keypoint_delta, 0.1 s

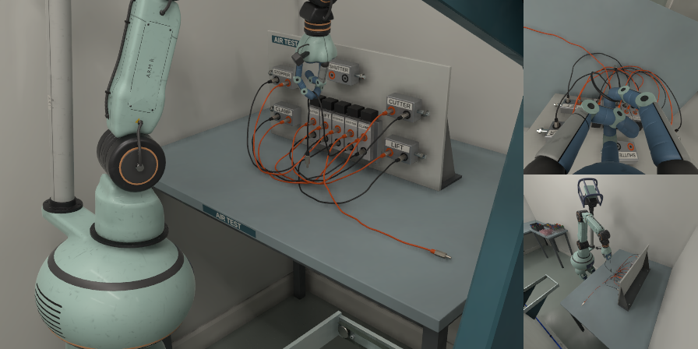R 104 494 1476, -5 99 9, -48 -10 87, 10, tips 0 27 99, 6 1 144, -5 1 144. Base. Camera 778, -2 43 90, 100 4 0

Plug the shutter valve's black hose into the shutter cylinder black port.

R500500500496499508505501492t500501501i495499497m505500497 B500500500
